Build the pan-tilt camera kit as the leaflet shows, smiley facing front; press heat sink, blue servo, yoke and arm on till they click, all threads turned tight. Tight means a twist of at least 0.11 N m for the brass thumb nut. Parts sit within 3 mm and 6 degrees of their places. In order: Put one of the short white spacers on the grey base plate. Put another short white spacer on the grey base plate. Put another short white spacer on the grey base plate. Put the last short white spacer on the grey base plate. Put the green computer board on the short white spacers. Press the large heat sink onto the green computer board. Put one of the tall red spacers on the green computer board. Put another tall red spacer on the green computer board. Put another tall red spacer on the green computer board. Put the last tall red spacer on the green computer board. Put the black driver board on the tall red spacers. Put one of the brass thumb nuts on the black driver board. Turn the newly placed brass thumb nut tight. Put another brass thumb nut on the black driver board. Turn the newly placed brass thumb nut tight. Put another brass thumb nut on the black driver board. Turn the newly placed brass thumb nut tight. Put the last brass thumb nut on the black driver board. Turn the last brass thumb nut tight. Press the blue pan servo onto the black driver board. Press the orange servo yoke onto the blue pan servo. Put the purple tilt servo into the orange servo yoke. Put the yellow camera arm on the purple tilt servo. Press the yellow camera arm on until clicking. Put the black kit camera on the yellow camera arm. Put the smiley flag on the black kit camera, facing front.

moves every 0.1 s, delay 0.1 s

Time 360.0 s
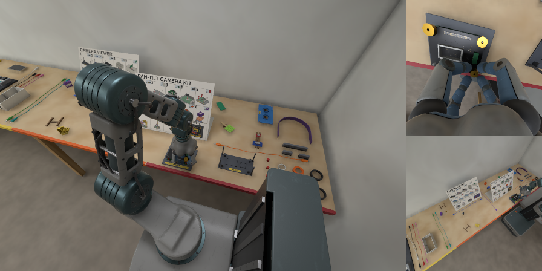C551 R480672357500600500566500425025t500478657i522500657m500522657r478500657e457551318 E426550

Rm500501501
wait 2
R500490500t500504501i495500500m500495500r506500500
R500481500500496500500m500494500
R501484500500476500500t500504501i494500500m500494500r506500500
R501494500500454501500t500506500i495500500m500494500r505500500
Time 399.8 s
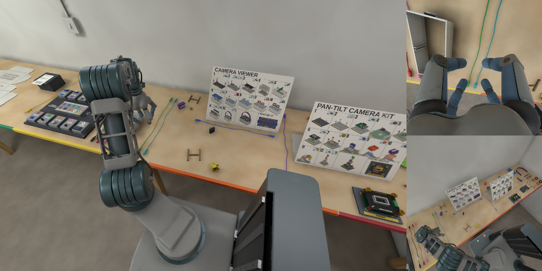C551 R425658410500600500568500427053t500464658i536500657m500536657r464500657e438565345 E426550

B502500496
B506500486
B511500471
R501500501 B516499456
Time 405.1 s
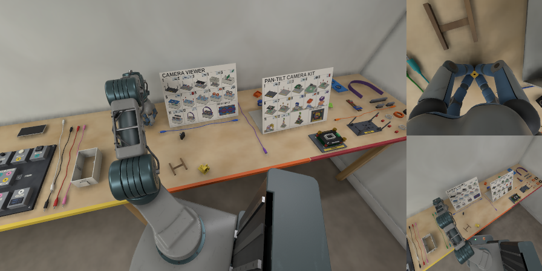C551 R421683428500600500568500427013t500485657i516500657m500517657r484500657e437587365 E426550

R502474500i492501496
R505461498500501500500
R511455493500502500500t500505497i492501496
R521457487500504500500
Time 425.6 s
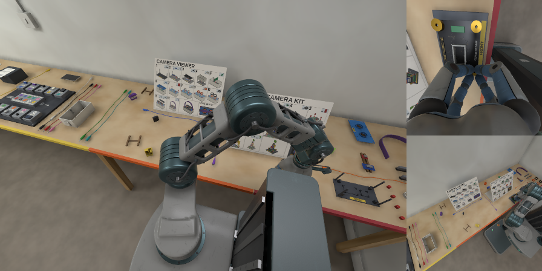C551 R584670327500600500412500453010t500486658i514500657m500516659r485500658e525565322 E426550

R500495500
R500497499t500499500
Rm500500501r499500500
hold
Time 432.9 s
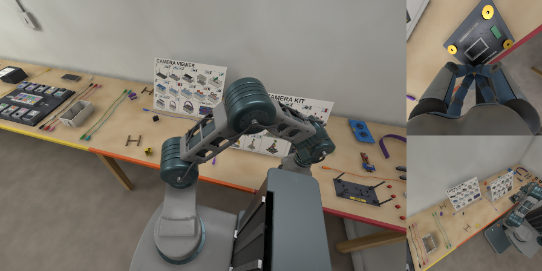C551 R584668327500600500490500400009t500486658i514500658m500514658r486500658e524563322 E426550

R500500500500438500500
R500500500500438500500
R500499500500438500500
R500499500500438500500
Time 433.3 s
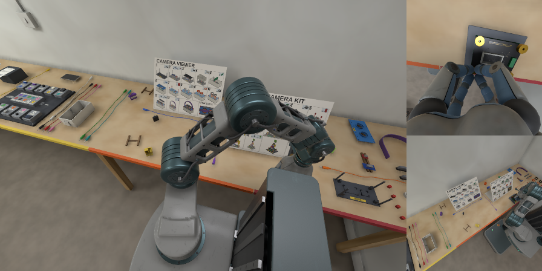C551 R584668327500600500579500439009t500486658i514500658m500514658r486500658e524563322 E426550

R500500500500438500500
R500500500500437500500
R500500500500437501500
R500500500500438501500
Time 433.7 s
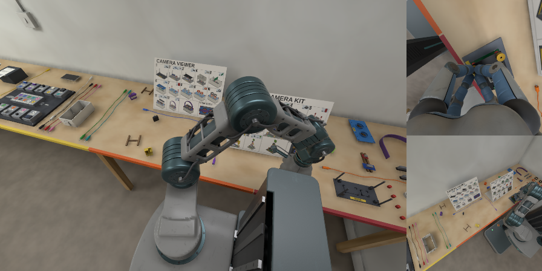C551 R584668327500600500597500524009t500486658i514500658m500514658r486500658e524563322 E426550

R500500500500438500500e499504501
R500500500500438500500
R499500500500438500500
R500501499500438500500
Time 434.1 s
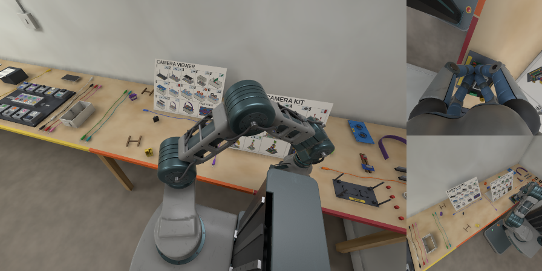C551 R584670327500600500542500591009t500486658i514500658m500514658r486500658e525565322 E426550

R500500500500438500500
R499499500500438500500
R500500500500438500500
R500500500500438500500
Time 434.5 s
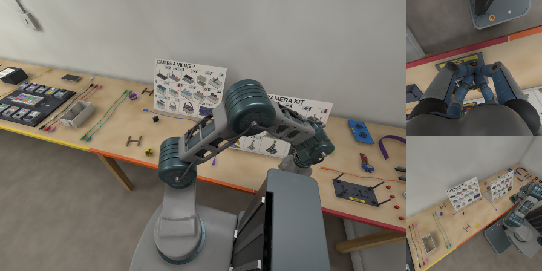C551 R584670327500600500455500589009t500486658i514500658m500514658r486500658e524565322 E426550

R500500500500437500500
R500500500500437500500
R500500500500442500500
R500503500501463500500
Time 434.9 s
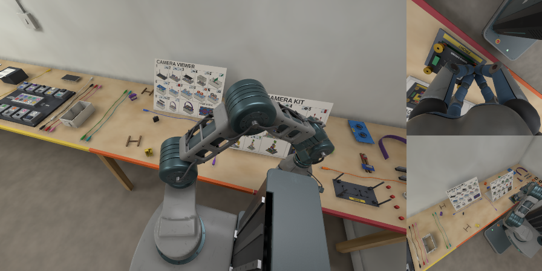C551 R584670327500600500402500522009t500486658i514500658m500514658r486500658e524564323 E426550

R500507500501490500500
R500506499500522500500
R500503500499547500500
R500503500499559500500
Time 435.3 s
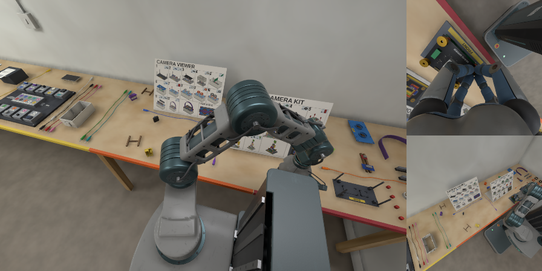C551 R584671327500600500409500540008t500486658i514500658m500514658r486500658e525565322 E426550

R500503500500562500500t500499500i501500500
R500503500500563500500t500499499
R500503500500563500500
R500502500500563500500
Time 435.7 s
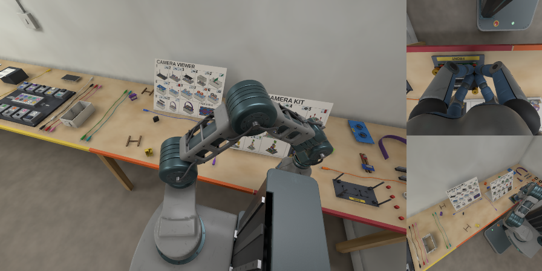C551 R584671327500600500473500596009t500486657i514500657m500514658r487500658e525565322 E426550

R500502500500562500500r499500500
R500502500500562500500m500501500
R500502500500562500500
R500502500500563501500r499500500
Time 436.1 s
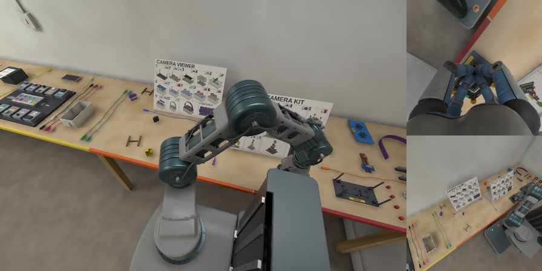C551 R584671327501600500557500582010t500485657i515500658m500514657r486500657e525565322 E426550

R500502500500563501500i499500500
R501502500500562500500t500501501r499500500
R500502500500562500500i498500499m500499499r500500499
R500502500500563500500t500503498i494500497m500494497r506500497
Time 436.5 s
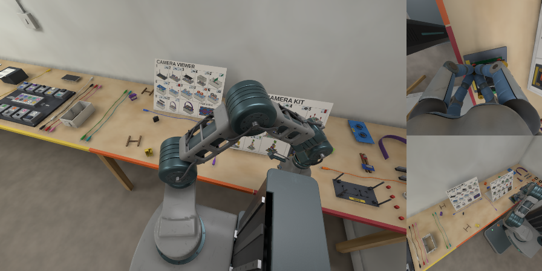C551 R584671327500600500600500507010t500485658i514500658m500514657r486500657e525565322 E426550

R501502500500563500500t500504497i492500496m500492496r508500496
R501502500500562500500t500504497i493500497m500493497r507500497
R500502500500562500500i494500497
R500502500500562500500i494500497m500494497r506500497
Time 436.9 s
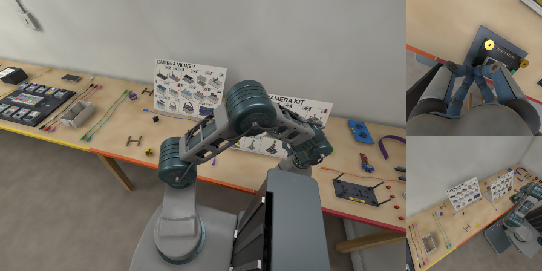C551 R584671328500600500576500436005t500487656i512500656m500511656r488500656e525565322 E426550

R500502500500562500500t500504498i493500496m500493496r507500496
R500502500500562500500i491500496m500492496r508500496
R500502500500563500500t500505497i491500495m500491495r509500495
R500502500500563500500t500505497i490500494m500490494r510500495
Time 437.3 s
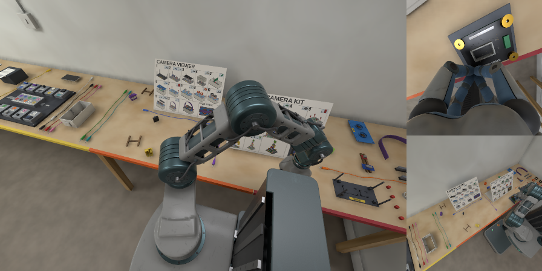C551 R584671327500600500487500401004t500488655i511500656m500511655r489500655e525565322 E426550

R500502500500562500500t500506497i489500494m500489494r511500495
R500502500500562500500i489500494r512500494
R501501500500558500500m500489494
R501498500499538500500
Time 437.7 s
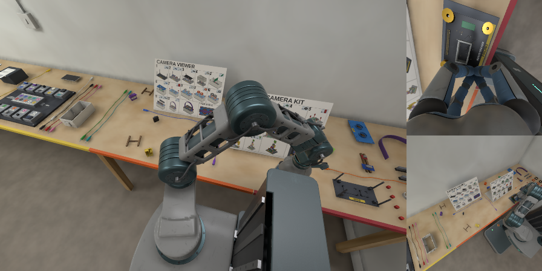C551 R584671327500600500417500445003t500489655i510500655m500510655r490500655e525565322 E426550

R501495500499516500500
R501495500
Rr511500494
hold
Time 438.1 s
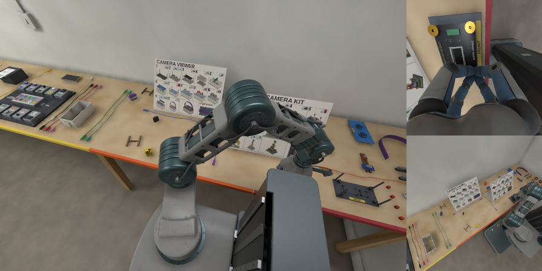C551 R584670327500600500410500457003t500489655i510500655m500510655r490500655e524565322 E426550

hold
R500500500500476500500
R500500500501452500500
R500500500501440500500
R500500500500440500500t500501500i497500499m500497499r503500499
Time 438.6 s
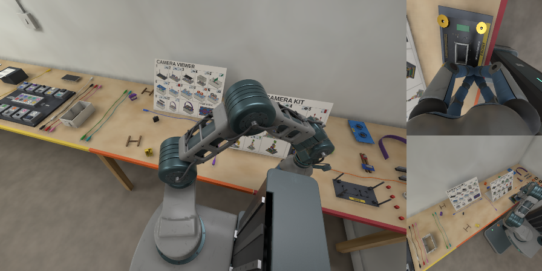C551 R584670327500600500436500423003t500489655i510500655m500510655r490500655e524565322 E426550

R500500500500440500500t500498501i501500500m500500501r499500500
R500500500500439500500m500499500
R500500500500439500500t500498501i503500501m500503501r496500501
R500500500500440500500t500499501
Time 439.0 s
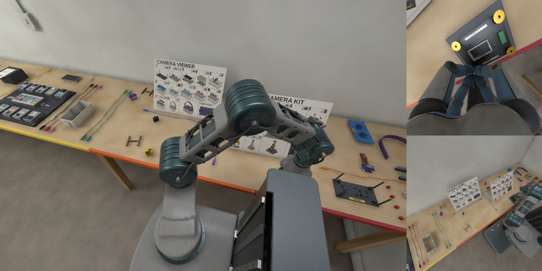C551 R584670327500600500519500402006t500487656i512500656m500512657r488500656e524564322 E426550

R500500500500440500500i502500501r498500501e498502500
R500500500500440500500i501500501r500500501
R500500500500440500500
R500500500500439500500
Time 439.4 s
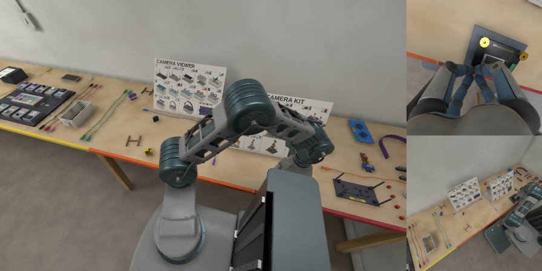C551 R584669327500600500587500451010t500486657i514500657m500514657r486500657e524564322 E426550

R500500500500439501500
R500500500500440501500
R500500500500440500500
R499500500500439500500
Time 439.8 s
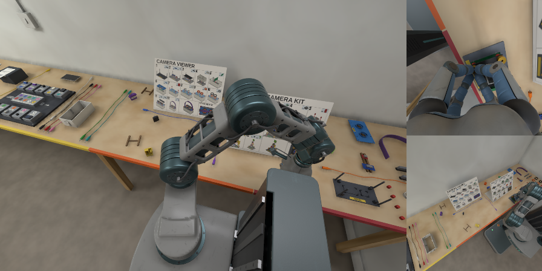C551 R584669327500600500594500535010t500486657i515500658m500514657r486500657e524564322 E426550

R499500500500439500500
R500500500500440500500
R500500500500440500500
R500500500500440500500
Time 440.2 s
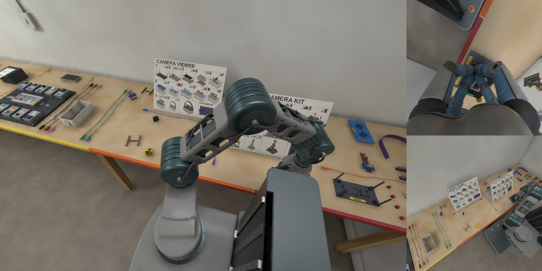C551 R584669327500600500543500590010t500486657i515500658m500514657r486500657e524564322 E426550

R500500500500440500500
R500500500500439500500
R500500500500439500500
R500500500500440500500
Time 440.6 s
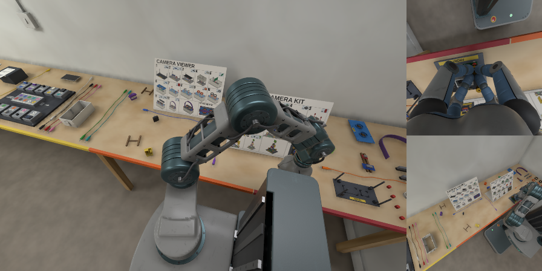C551 R584669327500600500448500586010t500486657i515500658m500514657r486500657e525563322 E426550

R500500500500440500500
R500500500500444500500
R500503500500464500500
R500507500500490500500
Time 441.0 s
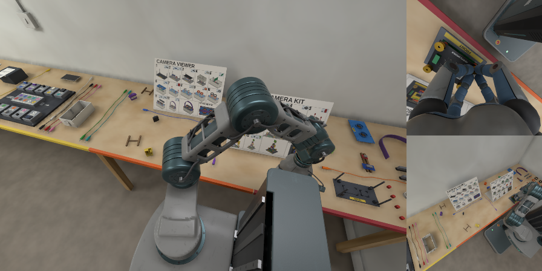C551 R584669327500600500402500522010t500486657i515500658m500514657r486500657e525563322 E426550

R499506500500522500500
R499502500500547500500
R500502500500559500500m500500501
R500502500500562500500i499500500
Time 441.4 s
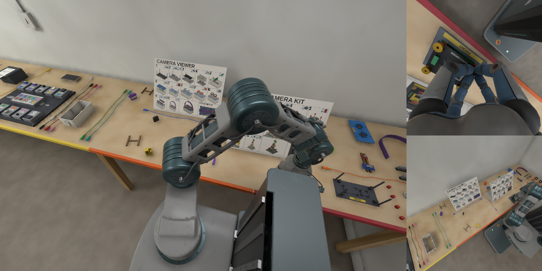C551 R584670327500600500417500556009t500486657i515500658m500514657r486500657e526564322 E426550

R500502500500563500500
R500502500500563500500
R500502500500562500500
R500502500500562500500
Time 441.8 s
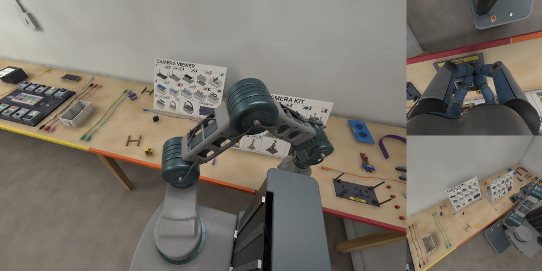C550 R584670327500600500491500600009t500486657i515500658m500513657r486500657e525564322 E426550

R501502500500562500500
R501502500500563500500m500501501
R501502500500563501500i498500499
R501502500500562501500
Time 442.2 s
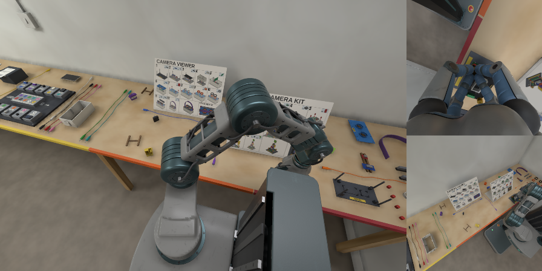C551 R584670327500600500572500570009t500486657i515500658m500513657r486500657e525564322 E426550

R501502500500562500500m500502501
R501502500499563500500t500501500
R501502499500563500500
R501502499500562500500
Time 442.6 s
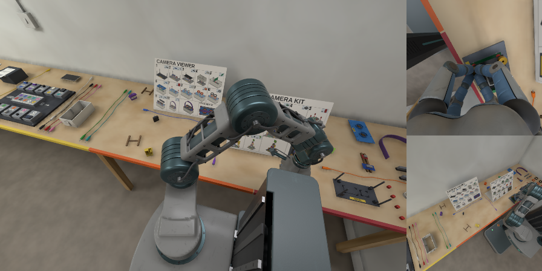C551 R584670328500600500599500489009t500485657i514500657m500513657r486500657e525564322 E426550

R500502499500562500500t500501500
R501502500500563500500m500503501
R501502500500563500500
R500502499500562500500
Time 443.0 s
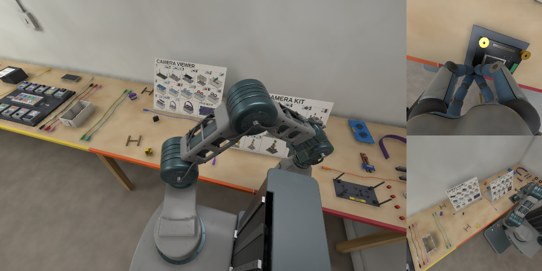C551 R584670328500600500554500416009t500486658i514500657m500514658r486500658e525565322 E426550

R500502499500562500500t500501500
R500502499499563500500
R501502499499563500500
R500502499500562500500
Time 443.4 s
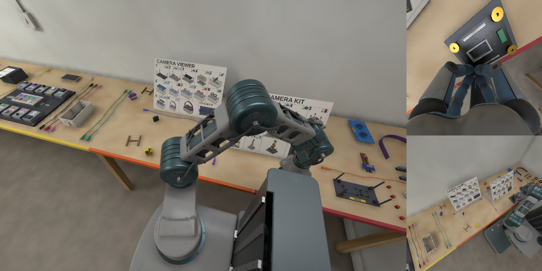C551 R584670328500600500469500405011t500486658i514500657m500516658r486500658e525565322 E426550

R500502499500562500500t500501499m500499500
R500501499500559500500
R500497500499538500500
R500492500499516500500
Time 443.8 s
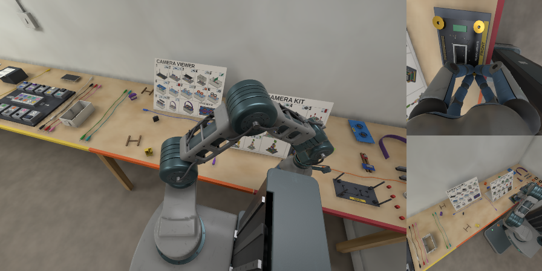C551 R584670327500600500413500452010t500486657i514500657m500516658r485500658e525565322 E426550

R500493500i501500500m500499499
Rt500499500i501500500
hold
hold
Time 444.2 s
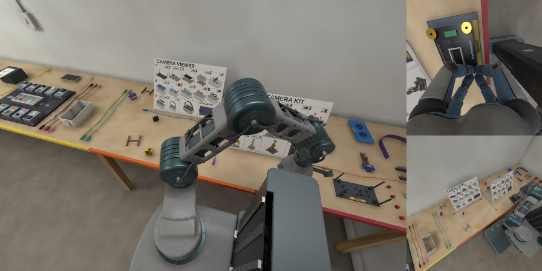C551 R584668327500600500407500464009t500486657i514500657m500514657r486500658e524564322 E426550

hold
R500500500500476500500t500504500i496500500m500495500r505500500
R500499500501451500500
R500499500501440500500t500504500i496500500r505500500
R500500499500440500500t500505500i495500500m500494500r506500500
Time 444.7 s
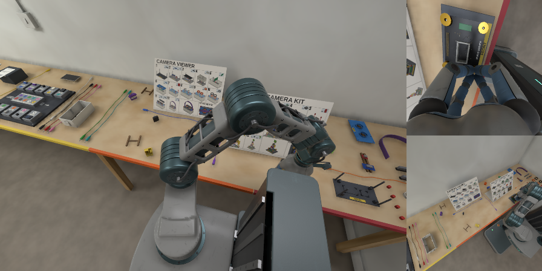C551 R584668327500600500431500427005t500488658i512500658m500512658r488500658e524564322 E426550

R500501500500440500500t500506500i494500500m500494499r506500499
R500500500500440500500t500503499i497500499m500497498r504500498
R500500500500439500500t500506497i491500496m500491496r510500495
R500500500500439500500t500507496m500490495r511500495
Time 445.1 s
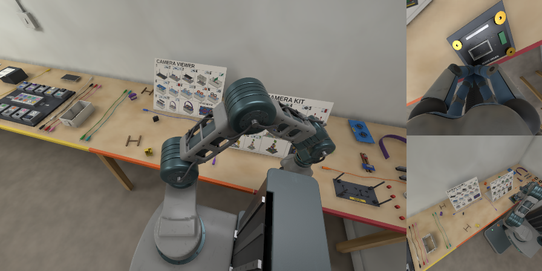C551 R584668327500600500511500401004t500489659i512500659m500512659r489500660e524564322 E426550

R500500500500439500500t500507497i491500496m500490496e497502500
R500500500500440500500
R500499500500440500500
R500499500500440500500t500506497i492500496r509500495
